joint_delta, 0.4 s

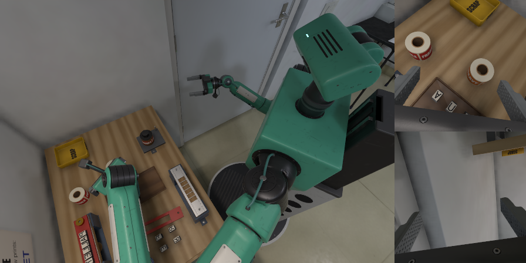R joints -2 22 1 120 -113 39 -39, 581 -217 72, 80 59 -7, -60 80 -2, 110. L joints 67 81 -65 123 -122 63 49, 579 412 155, 67 1 -74, 2 -100 1, 110. Torso joints 552. Base. Camera 171 471 823, 25 -49 -83, -88 -48 1

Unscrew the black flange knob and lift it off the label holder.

R545448480527331607667497 L500500500500500500500500 B500500500
